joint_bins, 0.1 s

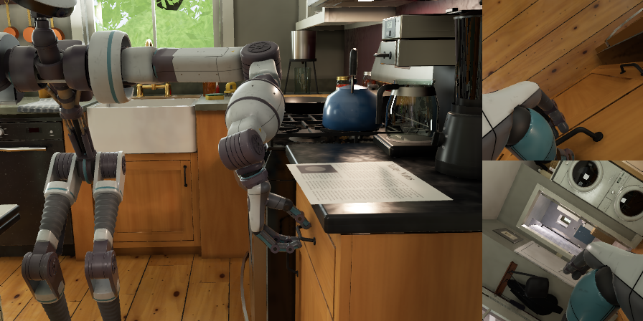R joints 66 42 -24 129 27 -39 121, 738 -83 1144, 37 93 6, 93 -37 3, 119, tips 21 -14 152, 30 130 154, 6 130 155. L joints -47 105 57 91 69 -74 -67, 618 731 765, 0 87 -50, 1 50 87, 27, tips 22 -35 153, 30 -82 155, 6 -82 155. Torso joints 344. Camera 1747 582 1198, -98 1 -22, 2 100 -2

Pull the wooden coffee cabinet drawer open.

128 128 128 128 128 128 128 255 128 128 128 128 128 128 128 128 128 128 128 128 129 128 128 128 61 128 128 128 128 128 128 128 128 128 128
